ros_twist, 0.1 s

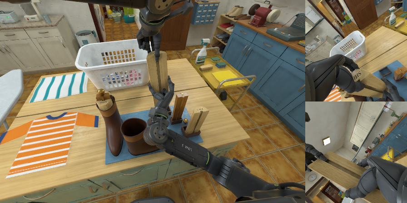R 510 -69 402, 91 34 24, 33 -94 7, 65, tips 12 3 104, 20 85 106, 5 77 105, -8 36 47, -18 35 43. L 538 -55 502, -10 -11 -99, -96 -26 13, 28, tips 13 -17 105, 20 -58 105, 5 -58 105, -9 -34 55, -18 -33 50. Base. Head -6 48. Camera 133 -9 716, 66 -7 -74, -10 -100 0

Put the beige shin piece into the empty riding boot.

right_twist: {linear: {x: 0.000, y: 0.000, z: 0.000}, angular: {x: 0.00, y: 0.00, z: 0.00}}
right_gripper: {position: 0.051}
right_thumb: {thumb_x: 0.002, thumb_y: -0.067, thumb_z: 0.019}
right_index: {index_x: 0.008, index_y: 0.031, index_z: -0.002}
right_middle: {middle_x: -0.004, middle_y: 0.032, middle_z: 0.006}
right_ring: {ring_x: 0.000, ring_y: 0.000, ring_z: 0.000}
right_little: {little_x: 0.000, little_y: 0.000, little_z: 0.000}
left_twist: {linear: {x: 0.000, y: 0.000, z: 0.000}, angular: {x: 0.00, y: 0.00, z: 0.00}}
left_gripper: {position: 0.011}
left_thumb: {thumb_x: 0.005, thumb_y: -0.035, thumb_z: -0.017}
left_index: {index_x: -0.004, index_y: 0.018, index_z: -0.008}
left_middle: {middle_x: 0.000, middle_y: 0.011, middle_z: -0.007}
left_ring: {ring_x: 0.000, ring_y: 0.000, ring_z: -0.013}
left_little: {little_x: 0.005, little_y: 0.000, little_z: -0.014}
cmd_vel: {linear: {x: 0.000, y: 0.000}, angular: {z: 0.00}}
head: {pan: 0.00, tilt: 0.00}
